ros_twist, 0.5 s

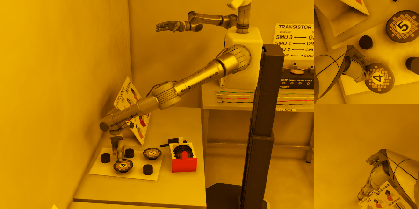R 502 -245 1419, 37 93 -8, 93 -37 4, 104, tips 9 -10 133, 25 112 135, 7 113 135, -11 113 131. L 617 441 890, -18 59 -78, -23 75 62, 8, tips 16 -34 134, 26 -60 136, 7 -58 136, -11 -43 71. Base. Camera 155 1704 1859, 19 -88 -44, -98 -20 -1

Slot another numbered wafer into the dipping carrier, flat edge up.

right_twist: {linear: {x: 0.000, y: 0.000, z: 0.000}, angular: {x: 0.00, y: 0.00, z: 0.00}}
right_gripper: {position: 0.104}
right_thumb: {thumb_x: 0.000, thumb_y: 0.000, thumb_z: 0.000}
right_index: {index_x: 0.000, index_y: 0.000, index_z: 0.000}
right_middle: {middle_x: 0.000, middle_y: 0.000, middle_z: 0.000}
right_ring: {ring_x: 0.000, ring_y: 0.000, ring_z: 0.000}
left_twist: {linear: {x: 0.001, y: 0.000, z: 0.024}, angular: {x: 0.00, y: 0.00, z: 0.00}}
left_gripper: {position: 0.000}
left_thumb: {thumb_x: 0.001, thumb_y: -0.019, thumb_z: -0.004}
left_index: {index_x: -0.003, index_y: 0.009, index_z: -0.004}
left_middle: {middle_x: 0.000, middle_y: 0.001, middle_z: -0.003}
left_ring: {ring_x: 0.000, ring_y: 0.000, ring_z: -0.009}
cmd_vel: {linear: {x: 0.000, y: 0.000}, angular: {z: 0.000}}
